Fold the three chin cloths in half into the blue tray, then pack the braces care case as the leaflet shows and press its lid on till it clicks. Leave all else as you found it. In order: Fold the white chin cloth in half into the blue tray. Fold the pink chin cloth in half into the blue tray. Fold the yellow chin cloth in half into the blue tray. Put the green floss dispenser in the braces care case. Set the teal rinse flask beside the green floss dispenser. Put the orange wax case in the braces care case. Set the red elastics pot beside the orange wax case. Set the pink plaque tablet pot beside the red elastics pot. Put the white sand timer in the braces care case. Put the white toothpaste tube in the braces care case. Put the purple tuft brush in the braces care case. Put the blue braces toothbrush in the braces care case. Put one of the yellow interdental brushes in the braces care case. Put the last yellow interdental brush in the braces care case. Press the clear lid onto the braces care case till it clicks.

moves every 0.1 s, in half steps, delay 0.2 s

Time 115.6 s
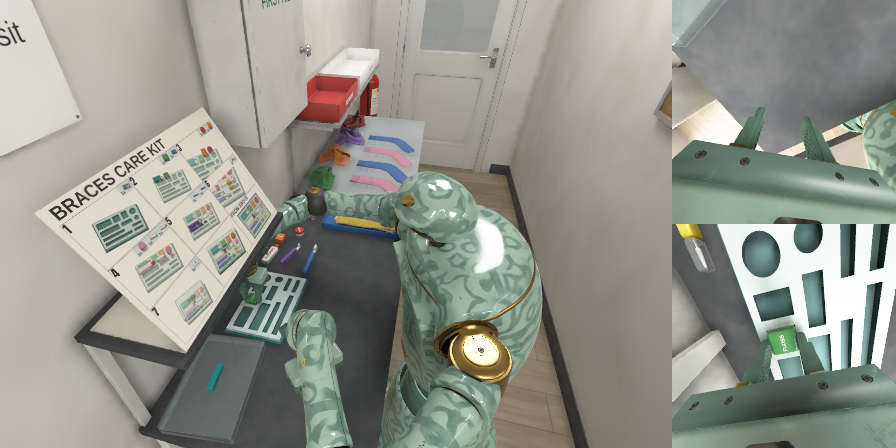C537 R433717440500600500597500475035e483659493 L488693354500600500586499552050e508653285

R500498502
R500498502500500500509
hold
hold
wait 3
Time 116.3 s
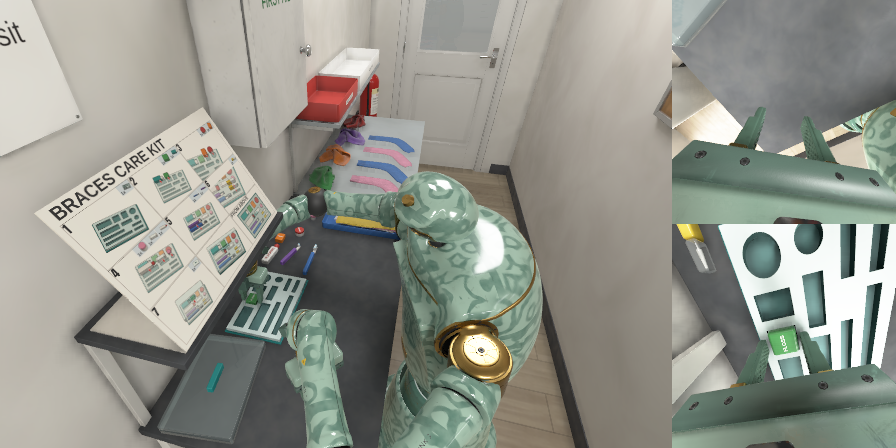C537 R432717440500600500597500475044e483659493 L488693354500600500586499552050e508653285

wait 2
R502484500
R502472500
R502466498
R502468498
R502480500
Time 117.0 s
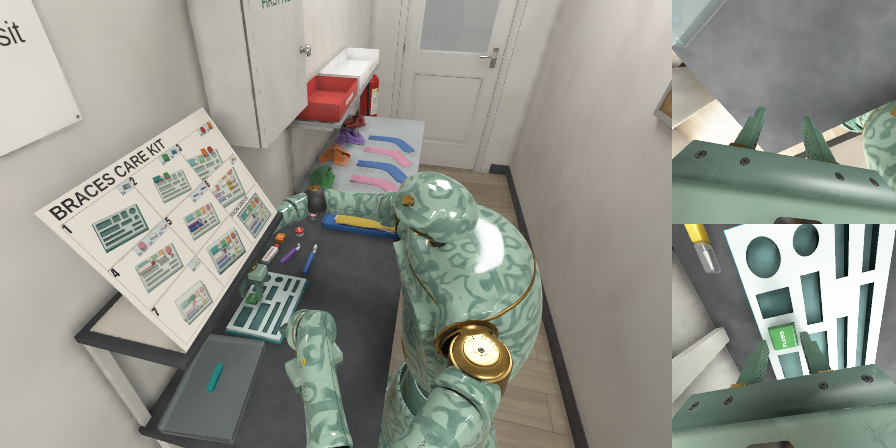C537 R433712440499600500597500475044e483656493 L488693354500600500586499552050e508653285

R500492502
hold
hold
R505498511500502500508
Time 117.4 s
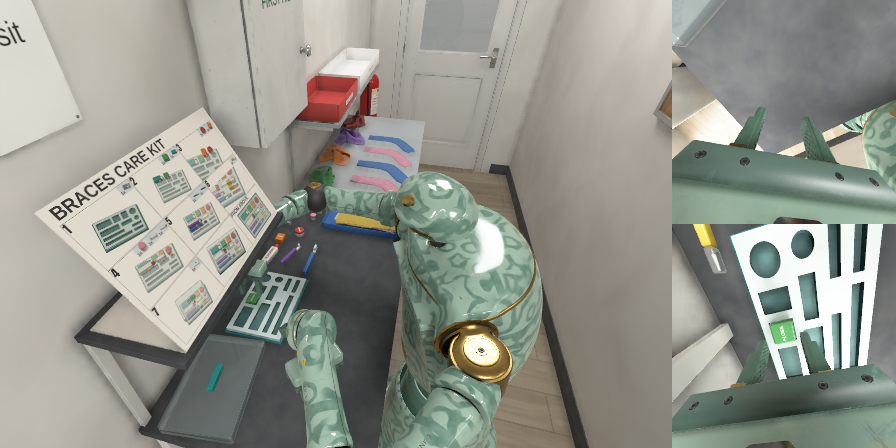C537 R433709440500600500597500475044e482655493 L488693354500600500586499552050e508653285

R510498526
R516498544500502500500
R520498555500504500500
R524496564500504500500
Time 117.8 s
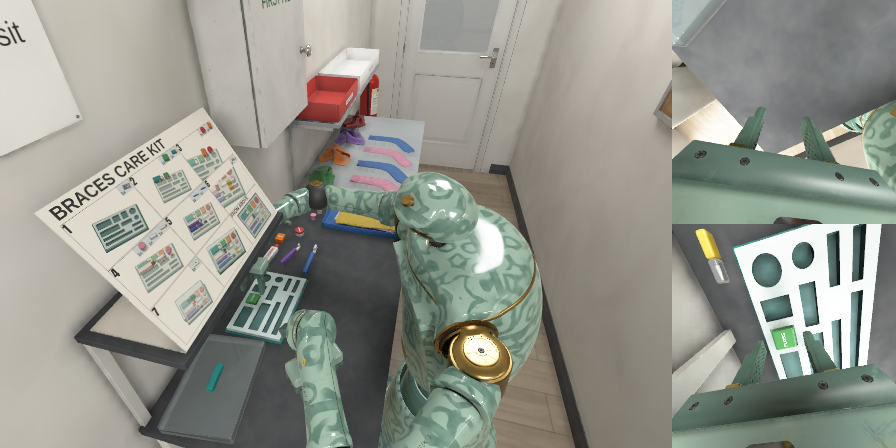C537 R434709445500600500597500474052e485655498 L488693354500600500586499552050e508653285

R526496572500504500500
R525496574500504500500
R525496574500506498500
R525496574
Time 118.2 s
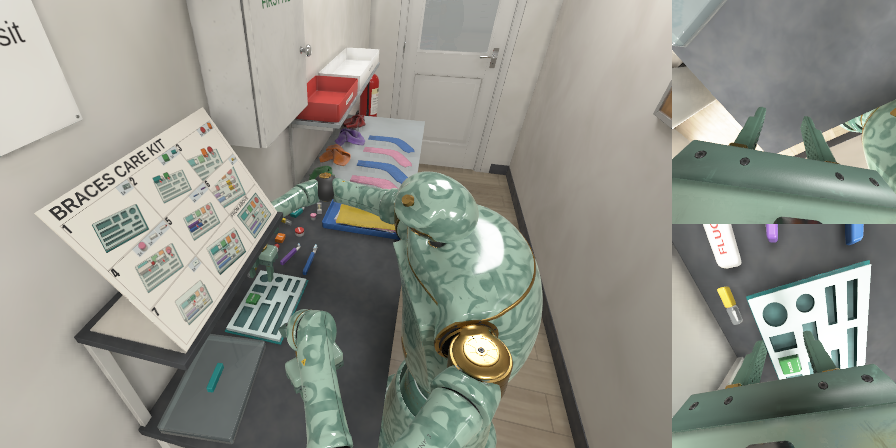C537 R439709460499600500596501471052e493654510 L488693354500600500586499552050e508653285

R523494575500504500500
R521494575502506500500
R519494576502508500500
R519494576500506500500
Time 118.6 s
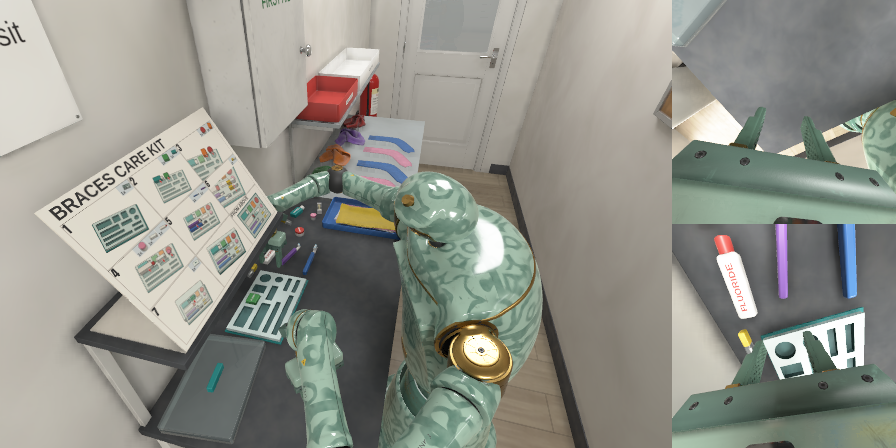C537 R444708477499600500594501467052e502653521 L488693354500600500586499552050e508653285

R521492575500506500500
R521492575500508498500
R519492576500508498500
R517490576500508500500
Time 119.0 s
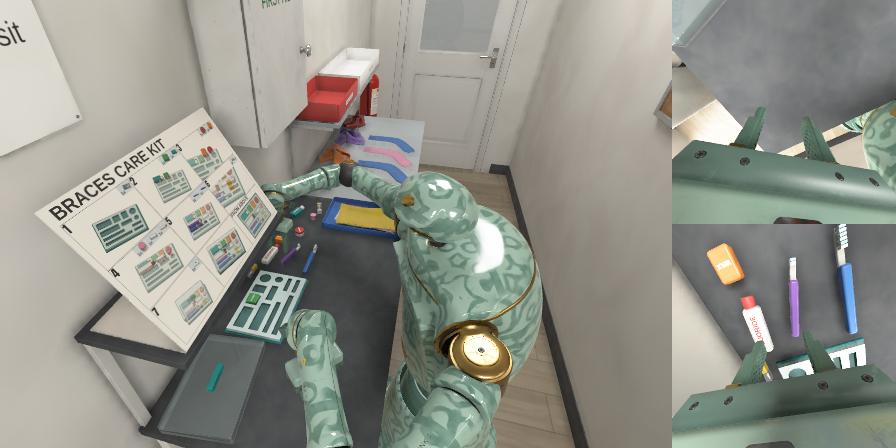C537 R449706496500600499592500461052e512651528 L488693354500600500586499552050e508653285

R519490576502508500500
R519490576502506500500
R517490576500506500500
R517488576500508500500
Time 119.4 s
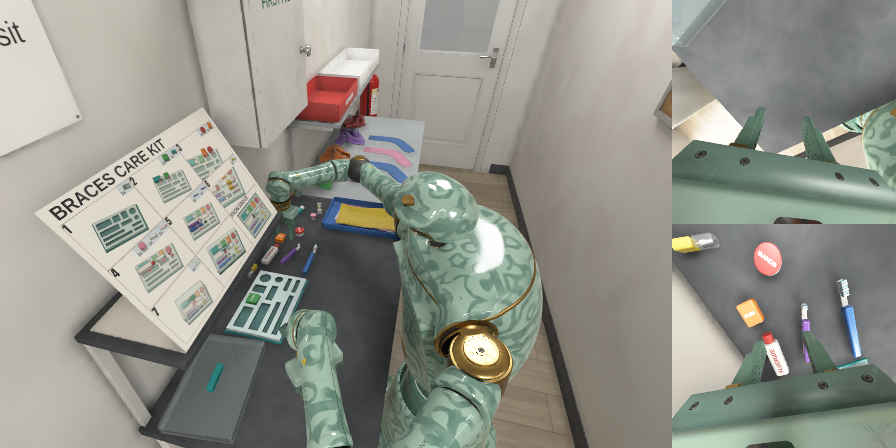C537 R452705510500600500590500457052e521650533 L488693354500600500586499552050e508653285

R516488574500508500500
R515490568502506500500
R513490561502506500500
R510492547
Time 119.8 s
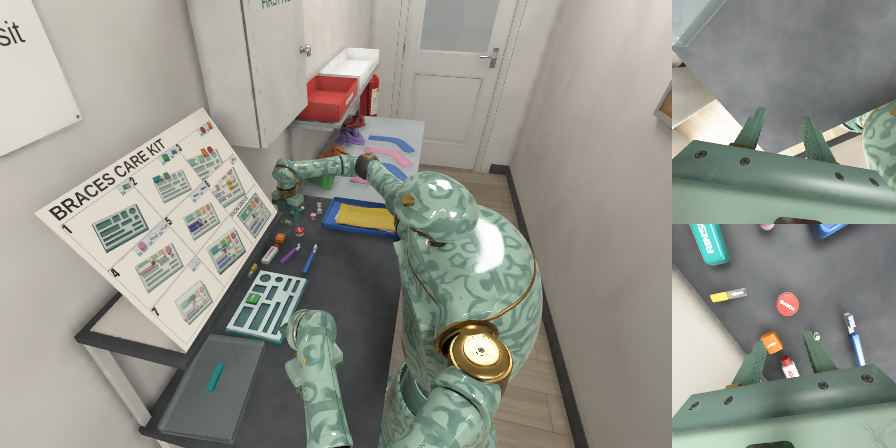C537 R456702528500600500588500452052e528649535 L488693354500600500586499552050e508653285

R506494536500504502500
R502496518
R501498506
hold
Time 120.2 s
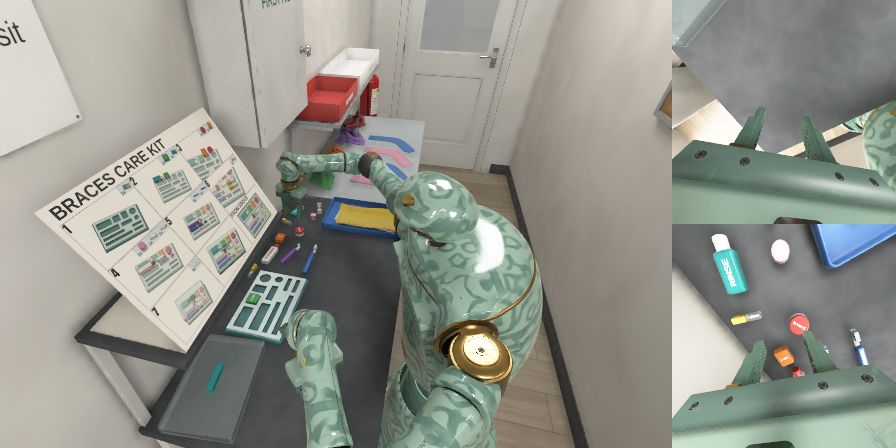C537 R457701534499600500586500450052e530649536 L488693354500600500586499552050e508653285

hold
R500502510
R501506522500502500500
R501510533
R500512539500504498500
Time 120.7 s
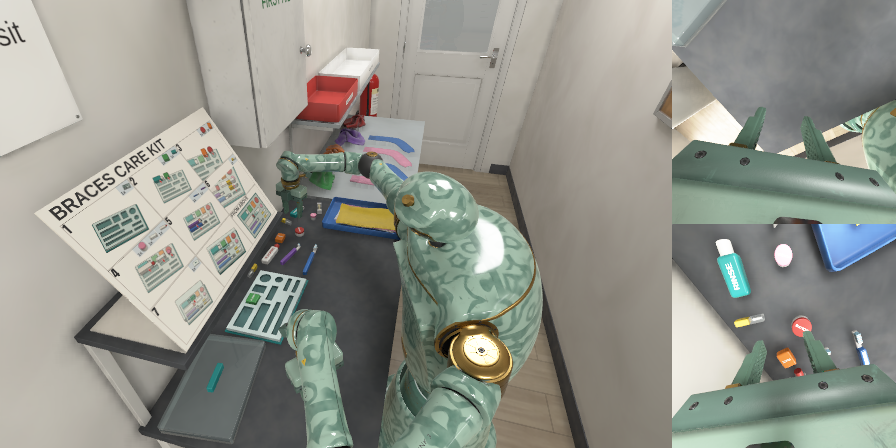C537 R457702536499600500586500449052e530649536 L488693354500600500586499552050e508653285

R499514541502504500500
R499514541502504500500
R499512543500504500500
R499512541500504500500
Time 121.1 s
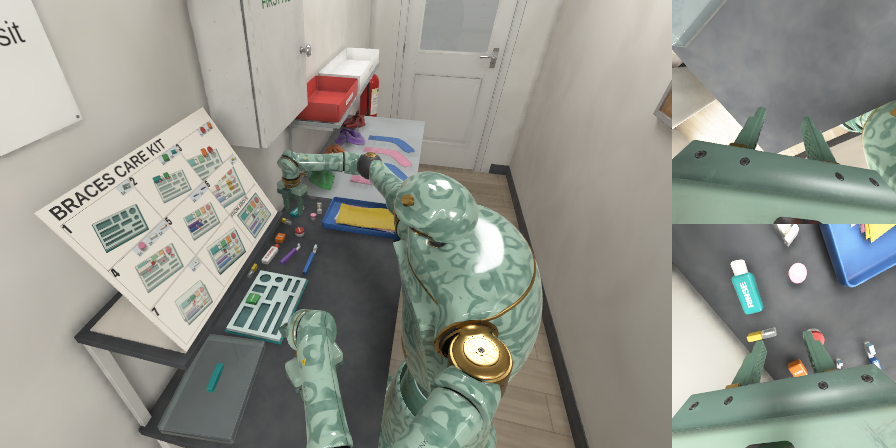C537 R457705545500600500585500447052e529649536 L488693354500600500586499552050e508653285

R500512535502504500500
R500508527
R501504514
R501500506
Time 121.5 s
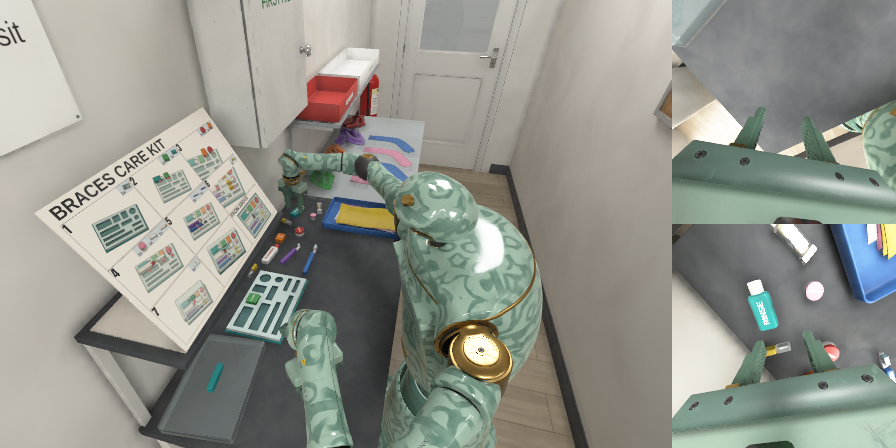C537 R456708553501600500583499445052e526650535 L488693354500600500586500552050e508653285

hold
R500498500
hold
hold
R500500502
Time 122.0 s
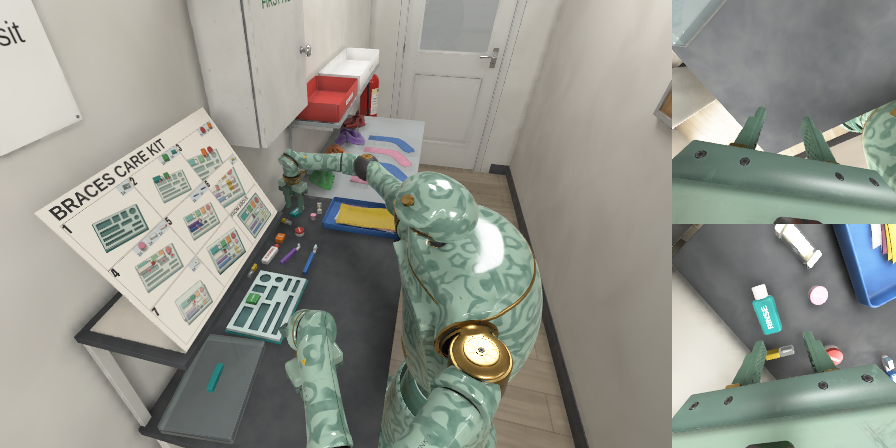C537 R456708554501600500583500445052e526650535 L488693354500600500586499552050e508653285

R501500506
R502500510
R503502512
R503502512
R502502510
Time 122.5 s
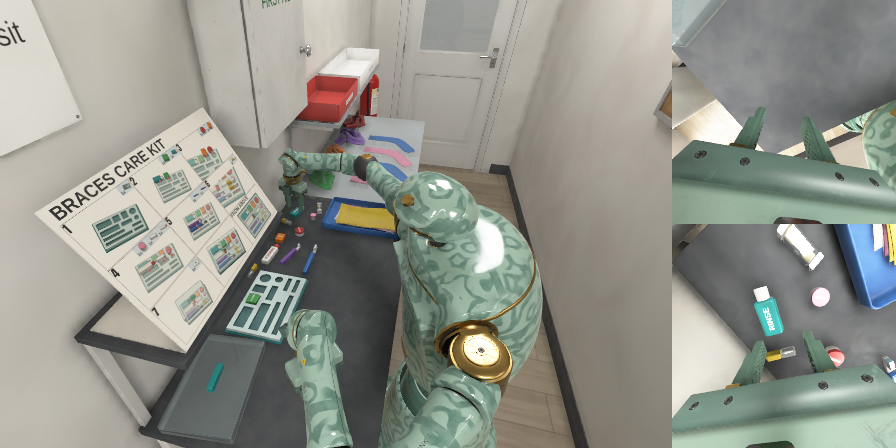C537 R457708555501600500583500445052e526650535 L488693354500600500586499552050e508653285

R502502510
R502504510500498502500
R503504512
R503504512
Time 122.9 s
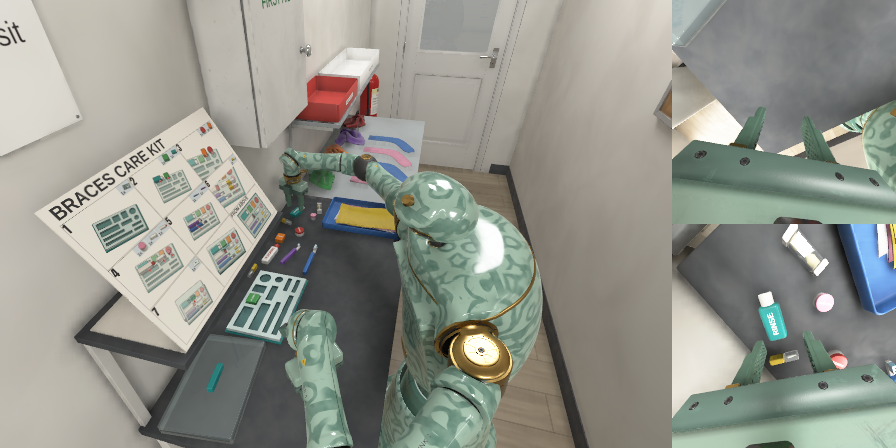C537 R457709557501600500584500445052e525651535 L488693354500600500586499552050e508653285

R502504510
R502504508
R502506508500498500500
R502506510
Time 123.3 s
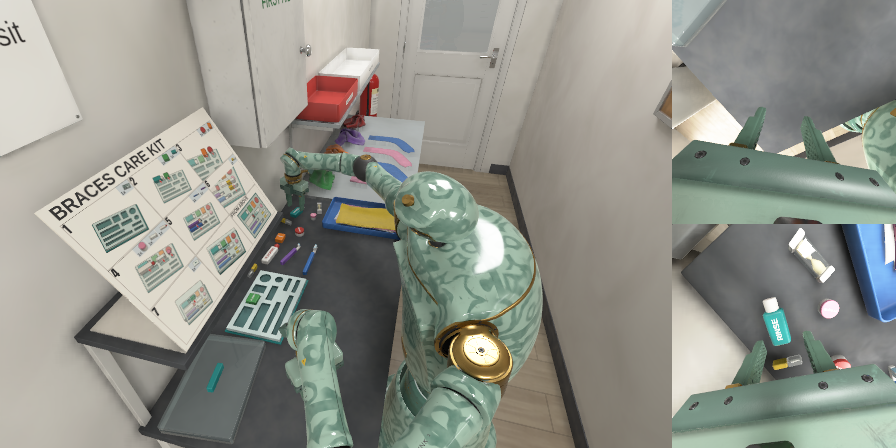C537 R457710560500600500584500446052e525651534 L488693354500600500586499552050e508653285

R502506510
R501506506
R501508504498498500500
R501510504
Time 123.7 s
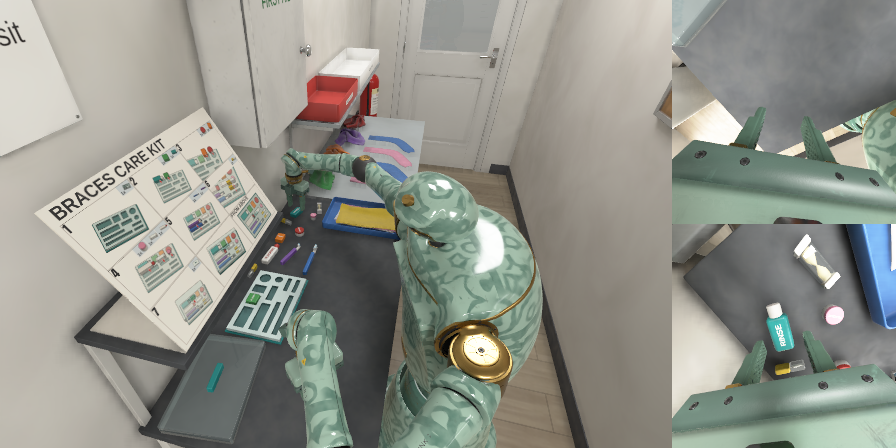C537 R457712562500600500584500446052e524652534 L488693354500600500586499552050e508653285

R501510504
R500510502
R502508500
R502510500
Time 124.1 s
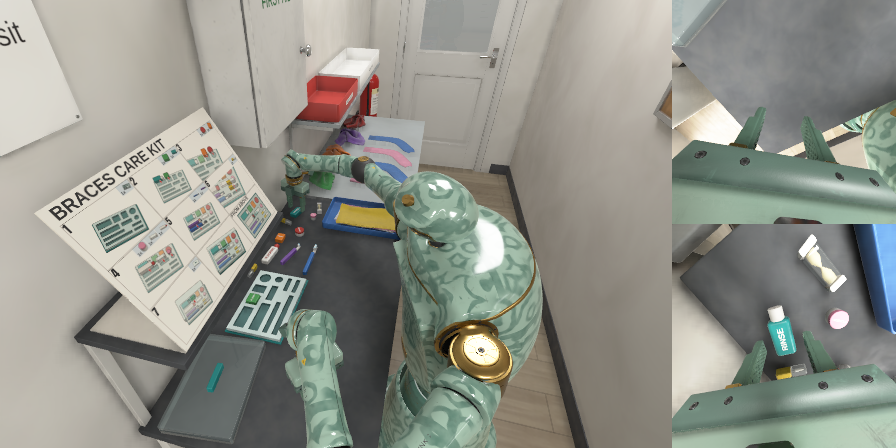C537 R457714563500600500585500447052e523652534 L488693354500600500586499552050e508653285

R500510502
R500510500
R502510498
R502510500
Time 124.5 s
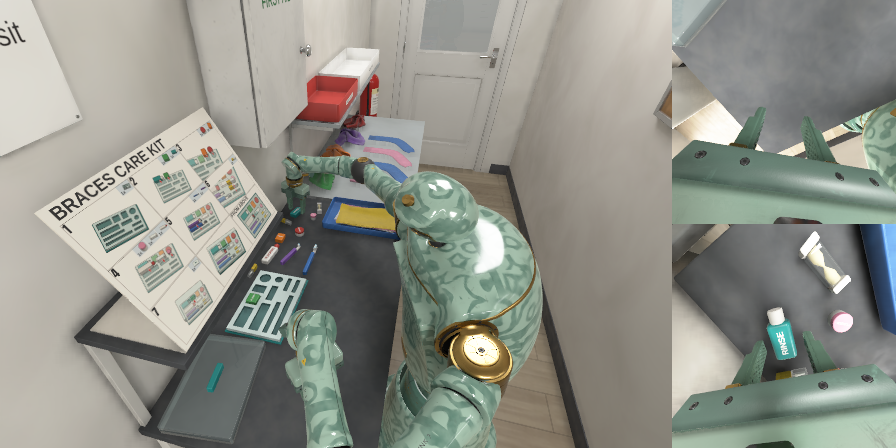C537 R457717563500600500585500447052e523653533 L488693354500600500586499552050e508653285

R500506500
R500502500
hold
hold
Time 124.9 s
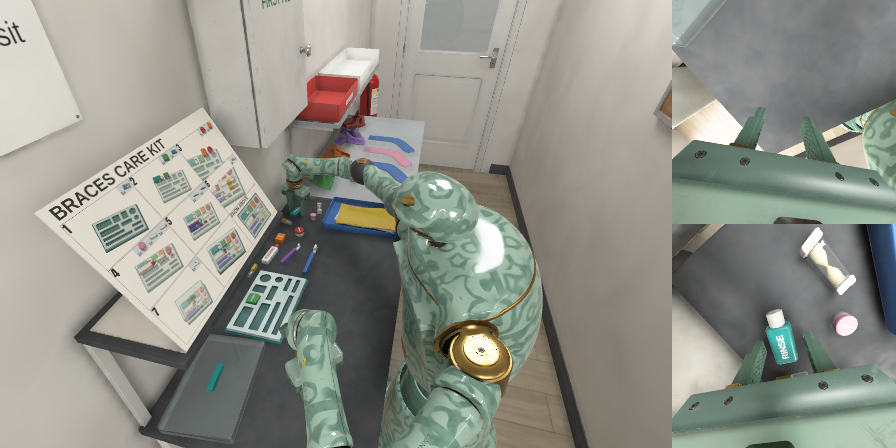C537 R457719562500600500585500447052e523654533 L488693354500600500586500552050e508653285

R502498500500500500497
hold
R500498500500500500497
hold
R500500500500500500497
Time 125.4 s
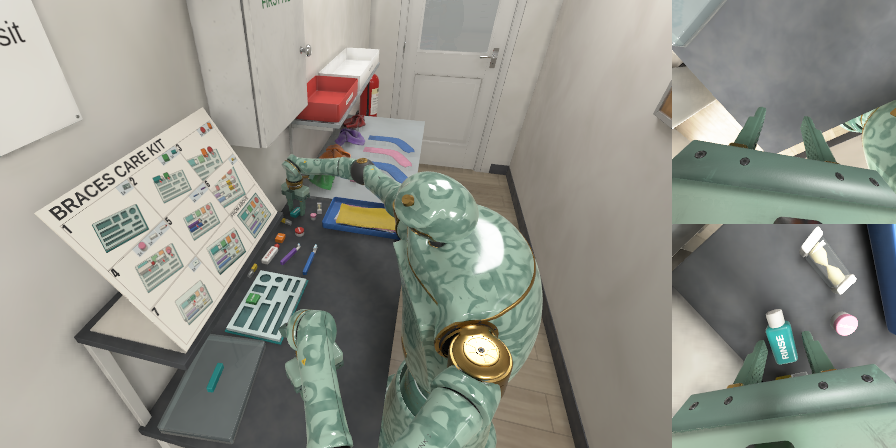C537 R457718562500600500585500447046e523654533 L488693354500600500586499552050e508653285

R502500500
R502500500500500502497
hold
R500498500500500500497
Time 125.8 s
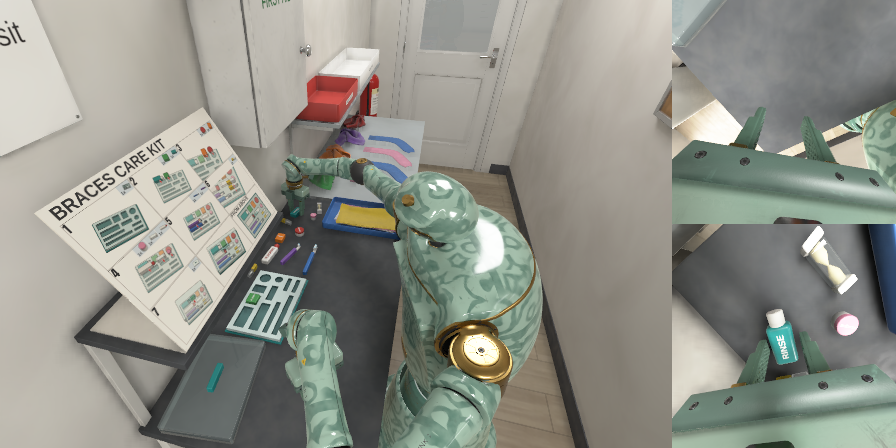C537 R457719562500600500585500447040e523654533 L488693354500600500586499552050e508653285

hold
R500498500500500500497
R502498500
R502498500500500500497
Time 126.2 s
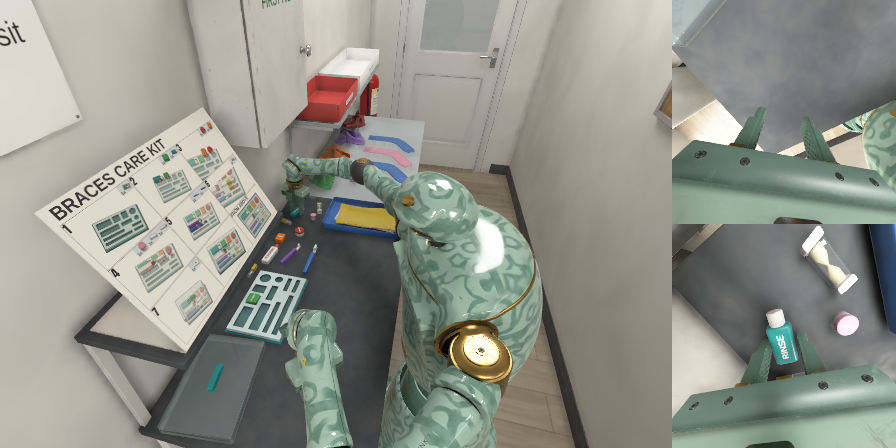C537 R457719563500600500585500447034e523654533 L488693354500600500586499552050e508653285

hold
R500500500500500500497
hold
hold
hold
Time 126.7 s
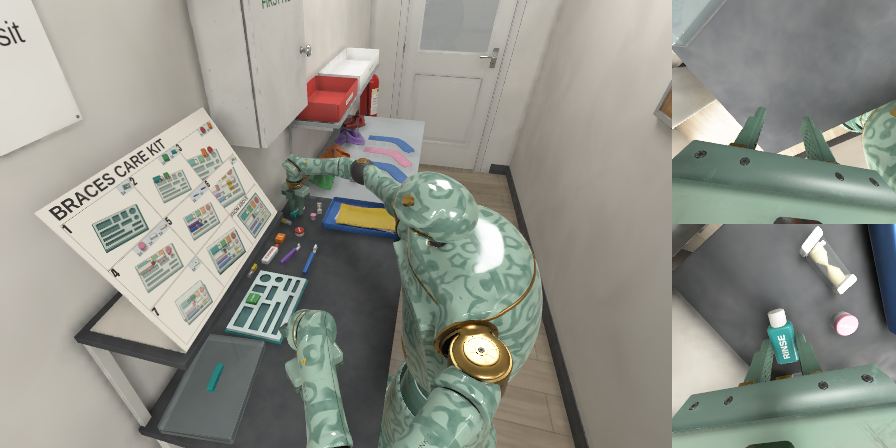C537 R457718563500600500585500447031e523654533 L488693354500600500586499552050e508653285

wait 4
R503484495500498500500
R504466491502496500500
R506452482502496500500
R508450474500494500500
R508466463500494498500
